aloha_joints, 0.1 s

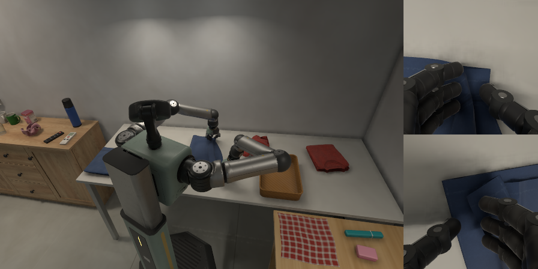R joints 96 51 -107 122 -62 11 48, 405 -145 34, -14 33 -93, -35 86 36, 20, tips 0 -20 145, 23 18 146, 0 18 146, -23 18 146. L joints 101 2 -128 61 -65 1 -94, 724 129 38, 35 26 -90, 43 -90 -9, 18, tips 0 18 145, 23 -17 146, 0 -17 146, -23 -18 147. Torso joints 643. Base. Camera -488 -678 1108, 65 49 -58, 56 -82 -7
[1.760, 0.035, -2.230, 1.060, -1.134, 0.021, -1.645, 0.14, 0.000, 0.018, 0.145, 0.023, -0.017, 0.146, 0.000, -0.017, 0.146, -0.023, -0.018, 0.147, 1.668, 0.896, -1.872, 2.125, -1.079, 0.188, 0.842, 0.16, 0.000, -0.020, 0.145, 0.023, 0.018, 0.146, 0.000, 0.018, 0.146, -0.023, 0.018, 0.146, 0.643, 0.000, 0.000, 0.000]

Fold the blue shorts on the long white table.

[1.764, 0.061, -2.208, 1.097, -1.095, -0.007, -1.626, 0.16, 0.000, 0.020, 0.145, 0.023, -0.018, 0.146, 0.000, -0.018, 0.146, -0.023, -0.018, 0.146, 1.695, 0.861, -1.880, 2.136, -1.136, 0.140, 0.881, 0.17, 0.000, -0.020, 0.145, 0.023, 0.018, 0.146, 0.000, 0.019, 0.146, -0.023, 0.019, 0.146, 0.643, 0.000, 0.000, 0.000]
